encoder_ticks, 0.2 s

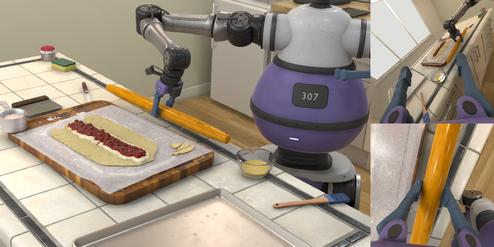R joints 50 93 -59 128 -101 100 159, 286 -480 58, -18 -28 -94, -84 54 0, 40. L joints 34 33 -16 122 103 -61 134, 425 79 283, 12 -99 -7, -95 -10 -29, 100. Torso joints 271. Camera 2016 -8 797, -89 -20 -40, -23 97 2
2622,3106,1374,3507,898,3189,3854,40,2439,2420,1868,3437,3221,1356,3571,100,271

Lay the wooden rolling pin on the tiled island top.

2590,3110,1347,3505,870,3143,3877,31,2438,2420,1869,3438,3221,1356,3571,100,272
